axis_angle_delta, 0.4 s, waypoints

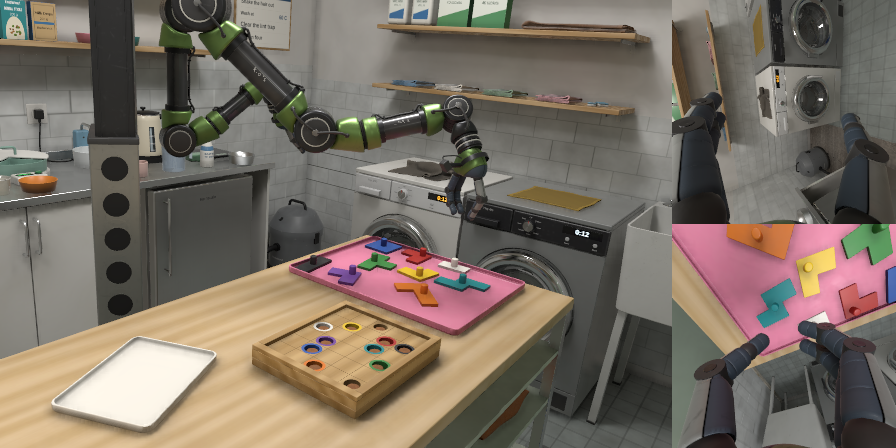R 677 -475 194, 0 -1 -100, -17 98 -1, 32, tips 0 -25 145, 12 24 146, -12 24 146. L 519 272 273, 88 16 -44, -44 -8 -90, 126, tips 0 75 145, 12 -74 147, -12 -74 147. Base. Camera -104 -1622 548, 35 89 -29, 94 -34 7

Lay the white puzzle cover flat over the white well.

right position: 2.5 3.9 -3.7; rotation: 0.00 0.01 1.00 25.2; gripper: 3.2; thumb: 0.0 0.0 0.0; index: 0.0 0.0 0.0; middle: 0.0 -0.1 0.0
base: 0.0 0.0 0.0
